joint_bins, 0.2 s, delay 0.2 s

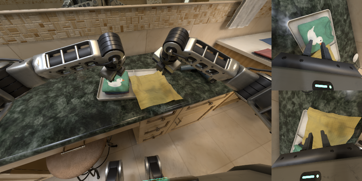R joints 65 39 -59 112 -133 101 109, 510 -183 139, 49 -11 -86, -71 -62 -33, 27. L joints 79 21 -78 105 -129 103 134, 491 59 140, 50 13 -85, 75 -55 36, 29. Torso joints 317. Base. Head -6 48. Camera 118 -8 433, 67 -7 -74, -10 -99 0

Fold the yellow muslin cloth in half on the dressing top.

122 148 129 140 133 115 103 63 132 116 118 126 131 126 119 66 130 128 128 128 128 128
